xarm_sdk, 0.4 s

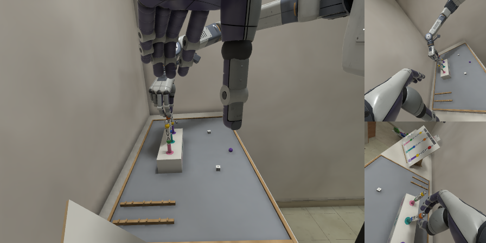R 561 -264 189, 0 0 -100, 30 95 0, 20, tips 15 30 124, 24 64 126, 6 64 126, -10 40 66, -21 39 60. L 478 150 364, 11 -23 -97, -40 88 -26, 96, tips 15 12 123, 21 -106 124, 4 -106 125, -13 -107 122, -28 -104 102. Base. Camera 493 349 408, 3 -92 -39, -100 -1 -7
right.set_servo_cartesian([561.5, -264.1, 188.6, -179.9, 0.0, 162.6])
right.set_gripper_position(174)
right.move_thumb(15.0, 29.6, 124.3)
right.move_index(23.7, 64.2, 125.6)
right.move_middle(6.3, 64.4, 125.6)
right.move_ring(-10.1, 40.0, 66.3)
right.move_little(-21.5, 39.2, 59.7)
left.set_servo_cartesian([478.0, 150.3, 363.7, -165.2, 0.2, -155.6])
left.set_gripper_position(850)
left.move_thumb(15.0, 12.0, 123.1)
left.move_index(21.1, -105.7, 124.2)
left.move_middle(4.0, -106.2, 125.3)
left.move_ring(-12.5, -106.9, 121.5)
left.move_little(-28.1, -104.4, 102.2)
base.move(0.0, 0.0, 0.0)

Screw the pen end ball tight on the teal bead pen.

right.set_servo_cartesian([562.5, -262.9, 187.9, -179.9, 0.2, 211.3])
right.set_gripper_position(177)
right.move_thumb(15.0, 29.5, 125.0)
right.move_index(23.6, 64.9, 125.5)
right.move_middle(6.3, 64.9, 125.8)
right.move_little(-21.0, 39.5, 59.0)
left.set_servo_cartesian([478.8, 150.8, 363.2, -165.1, 0.2, -155.6])
base.move(0.0, 0.2, 0.0)
